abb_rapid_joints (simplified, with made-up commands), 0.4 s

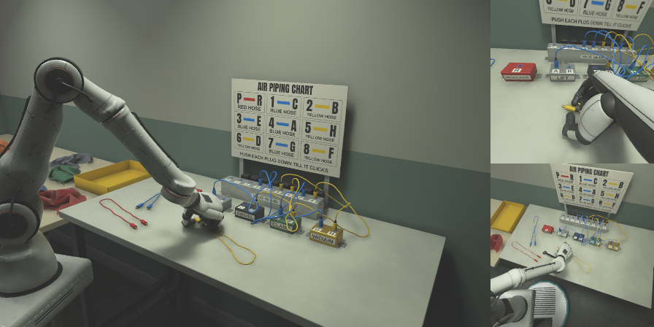R joints 53 17 127 -79 -36 105, 505 -309 -1, 33 37 -87, 76 -65 1, 9, tips 25 44 155, 25 88 156, 9 62 106, -14 57 94, -31 55 85. Torso joints 471. Base. Camera -599 -744 596, 93 22 -30, 24 -97 1
MoveAbsJ [53.0,17.4,127.3,-78.8,-35.6,104.8], v10, fine, tool0;
g_MoveTo 9.3;
Set_thumb [24.8,44.4,154.6];
Set_index [25.0,88.3,156.5];
Set_middle [8.9,61.8,105.6];
Set_ring [-13.9,56.9,94.0];
Set_little [-30.7,55.1,85.1];
Set_torso [471.2];
Set_base [0.0,0.0,0.0];

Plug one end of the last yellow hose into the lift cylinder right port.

MoveAbsJ [53.0,17.7,127.3,-78.3,-35.9,104.6], v10, fine, tool0;
g_MoveTo 0.3;
Set_thumb [24.8,49.9,154.5];
Set_index [26.2,80.2,156.7];
Set_middle [8.9,61.9,105.8];
Set_ring [-13.9,57.0,94.3];
Set_little [-30.4,55.1,85.1];
Set_base [0.2,-0.2,0.0];
